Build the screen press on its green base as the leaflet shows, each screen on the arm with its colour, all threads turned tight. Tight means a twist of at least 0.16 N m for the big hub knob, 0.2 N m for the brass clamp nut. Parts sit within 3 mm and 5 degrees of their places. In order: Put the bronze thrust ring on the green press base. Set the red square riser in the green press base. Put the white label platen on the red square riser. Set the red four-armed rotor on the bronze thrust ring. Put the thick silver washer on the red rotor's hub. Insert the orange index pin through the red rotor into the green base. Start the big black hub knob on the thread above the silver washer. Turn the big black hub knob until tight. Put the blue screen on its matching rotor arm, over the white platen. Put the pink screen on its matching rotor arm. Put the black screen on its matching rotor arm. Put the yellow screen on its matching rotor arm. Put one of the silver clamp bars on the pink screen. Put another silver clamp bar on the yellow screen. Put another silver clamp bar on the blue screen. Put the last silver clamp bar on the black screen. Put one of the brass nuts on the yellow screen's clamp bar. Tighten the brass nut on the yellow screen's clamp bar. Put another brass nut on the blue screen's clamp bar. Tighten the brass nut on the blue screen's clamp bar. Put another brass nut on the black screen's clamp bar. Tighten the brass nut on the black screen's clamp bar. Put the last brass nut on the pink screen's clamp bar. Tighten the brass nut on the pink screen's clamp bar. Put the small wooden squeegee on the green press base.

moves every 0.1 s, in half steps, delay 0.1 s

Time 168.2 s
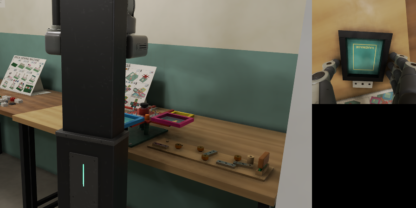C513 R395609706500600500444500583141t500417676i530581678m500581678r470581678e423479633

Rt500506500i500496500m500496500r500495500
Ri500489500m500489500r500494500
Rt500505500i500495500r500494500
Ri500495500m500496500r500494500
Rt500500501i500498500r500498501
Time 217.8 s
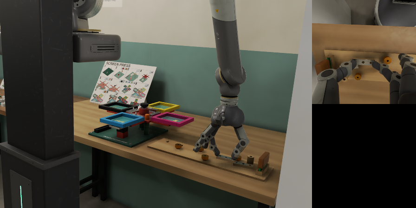C513 R569599510504600498418504557044t500466675i530604672m500534678r470596675e533439494

hold
R498492501i500496502
R495464506i500496502
R487436514501500502500
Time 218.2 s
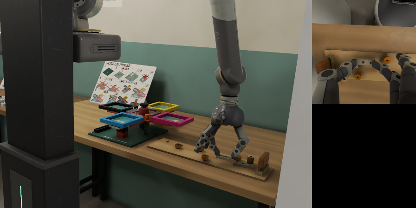C513 R569598511503600498418504557044t500466675i530598675m500534678r470594676e533438494

R464434535
R440450557
R427468573
R426482576
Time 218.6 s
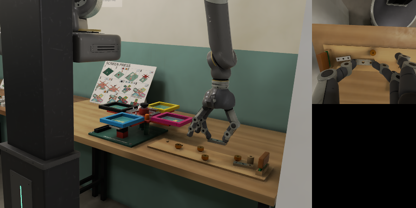C513 R559585520503600499418503557044t500466675i530595676m500534678r470594676e526426498

R426486574501500502500
R424486574
R422486575
R424486576499498502500
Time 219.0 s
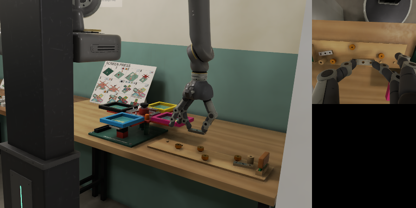C513 R542582536503600499418503557044t500466675i530595676m500534678r470594676e520419515

R424488576
R424488574501500502500
R424486574
R426486574501498502500
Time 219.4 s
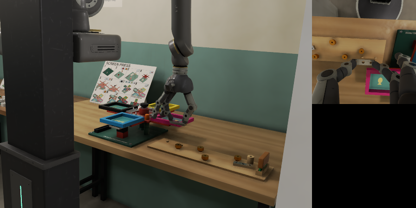C513 R525579553502600499418502557044t500466675i530595676m500534678r470594676e510415532

R424486574
R424486574
R424486576502500501500
R424488576
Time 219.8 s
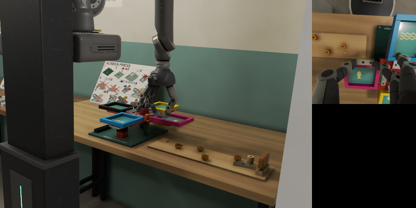C513 R508576569501600499417501556044t500466675i530595676m500534678r470594676e498412545

R426488574e442494546
R426488574e441496542
R426492574501498502500e449500538
R430500568e455508538
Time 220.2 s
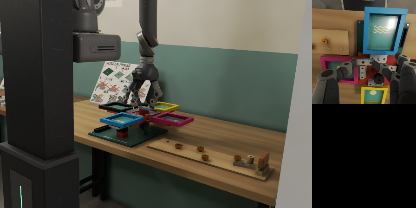C513 R491574586501600500417501556044t500466675i530595676m500534678r470594676e485410555

R451516547502500501500e471518537
R476530524e488526531
R492522509e499518517
Re503506503
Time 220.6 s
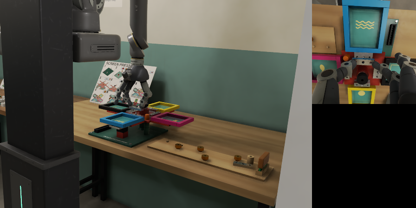C513 R482578595500600500417500556044t500466675i530595676m500534678r470594676e477414563

hold
hold
hold
R501504498
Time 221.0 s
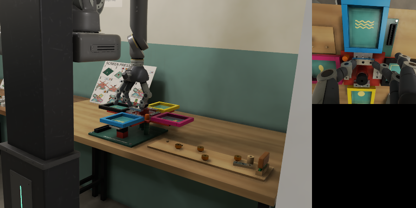C513 R482578595500600501417500556044t500466675i530595676m500534678r470594676e478415564

R501508496
R499510496
R499510498499500498500
R500510500
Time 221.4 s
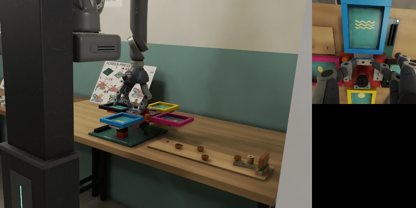C513 R482580594500600501417500556044t500466675i530595676m500534678r470594676e478416565

R500510500
R500510500
R500510500
R500510500
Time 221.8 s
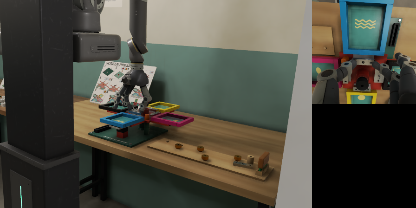C513 R482582594501600500417500556044t500466675i530595676m500534678r470594676e477418567

R499510498
R499510498
hold
R500498500
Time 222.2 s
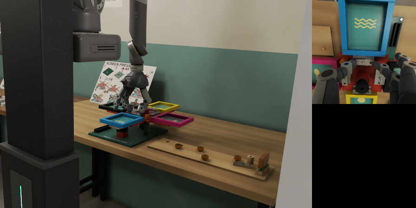C513 R482584594501600500417500556044t500466675i530595676m500534678r470594676e477420568

R500500500
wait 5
Rt500508498i500504498m500488497r500505498
Rt500501500i500516491m500496499r500516491
Rt500494500i500524485m500504500r500522486
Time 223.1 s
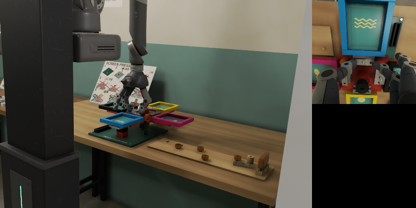C513 R482584594501600500417500556044t500466675i530597675m500534678r470597675e477420568

Rt500492500i500521486m500506500r500523485
Rt500491500i500515489r500516488
Rt500493500r500508493
Rt500497500
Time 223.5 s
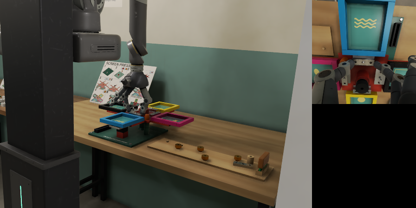C513 R482584594501600500417500556056t500459675i530623659m500539678r470622659e477420568

Rt500498500i500501499m500503500r500505496
R503476497t500495500m500506500r500505496
R510446491
R533450472500498500500
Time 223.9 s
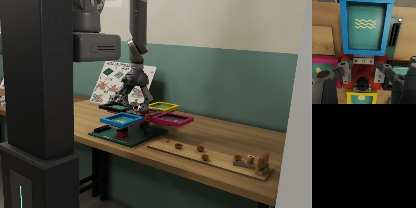C513 R482581594501600501417500556064t500455675i530624657m500543678r470623659e477418567

R562480447500496500500
R579504435498496501500
R582512432498496501500
R580514431500496500500
